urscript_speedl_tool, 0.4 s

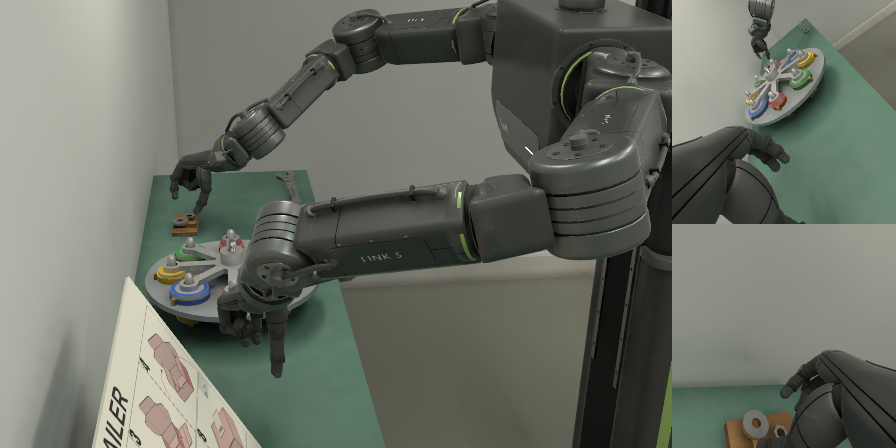R -261 583 1465, -31 95 -1, -76 -24 60, 27, tips 12 12 104, 13 66 105, 6 37 62, -8 33 56, -18 33 50. L -81 542 891, 0 100 0, 46 0 -89, 62, tips 13 -2 105, 20 -77 106, 5 -77 105, -9 -34 55, -18 -33 50. Base. Camera 1419, 0 39 92, 100 -1 0

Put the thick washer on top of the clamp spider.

speedl(in_tool([0.008, 0.006, 0.004, 0.36, -0.41, 0.60]), a=5) # right
rq_move(168) # right
set_thumb([0.000, 0.000, 0.000]) # right
set_index([0.000, 0.000, 0.000]) # right
set_middle([0.000, 0.000, 0.000]) # right
set_ring([0.000, 0.000, 0.000]) # right
set_little([0.000, 0.000, 0.000]) # right
speedl(in_tool([0.000, 0.000, 0.000, 0.00, 0.00, 0.00]), a=5) # left
rq_move(57) # left
set_thumb([0.000, 0.000, 0.000]) # left
set_index([0.000, 0.000, 0.000]) # left
set_middle([0.000, 0.000, 0.000]) # left
set_ring([0.000, 0.000, 0.000]) # left
set_little([0.000, 0.000, 0.000]) # left
set_base([0.000, 0.000, 0.000])
